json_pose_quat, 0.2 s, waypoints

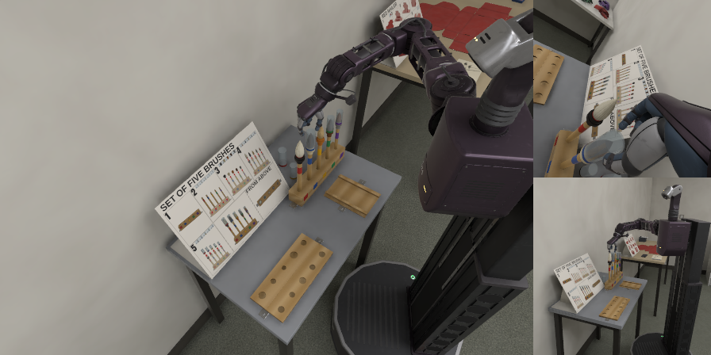R 407 -236 287, 0 0 -100, 85 53 0, 23, tips 13 15 104, 13 64 105, 6 37 63, -8 34 56, -18 33 50. Base. Camera 347 572 1058, 16 -61 -77, -98 -17 -7
{"arm": {"position": [0.407, -0.236, 0.287], "rotation": [0.002, -0.485, -0.875, 0.000], "gripper": 0.023, "thumb": [0.013, 0.015, 0.104], "index": [0.013, 0.064, 0.105], "middle": [0.006, 0.037, 0.063], "ring": [-0.008, 0.034, 0.056], "little": [-0.018, 0.033, 0.050]}, "base": [0.000, 0.000, 0.000]}

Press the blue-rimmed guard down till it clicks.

{"arm": {"position": [0.407, -0.237, 0.284], "gripper": 0.017, "thumb": [0.013, 0.019, 0.104], "index": [0.013, 0.060, 0.105], "little": [-0.018, 0.033, 0.051]}}
